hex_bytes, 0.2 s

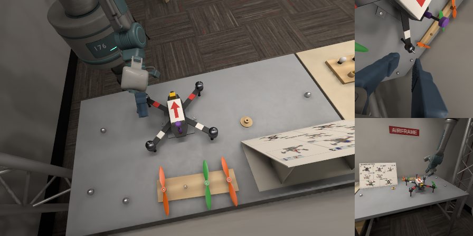R -185 500 279, 2 68 -73, 40 -68 -62, 35. Base. Camera 684, -11 89 45, 99 12 0

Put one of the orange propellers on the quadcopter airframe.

7CE92896E7EF842B809DB800800800
